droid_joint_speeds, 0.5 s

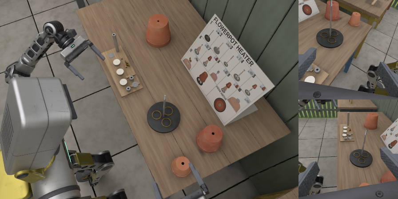R joints 40 52 2 108 -55 90 -50, 381 -213 345, 8 93 -35, 97 1 25, 110. L joints -32 54 64 124 -52 88 -47, 286 325 257, 39 -79 -47, -90 -43 -2, 110. Torso joints 394. Base. Camera 290 -290 1079, 16 41 -90, 91 -42 -3

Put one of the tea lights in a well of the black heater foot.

[0.00, 0.00, 0.00, 0.00, 0.00, 0.00, 0.00, 0.00, -0.05, -0.19, 0.21, -0.08, -0.01, 0.25, -0.07, 0.00, 0.000, 0.000, 0.000, 0.000]
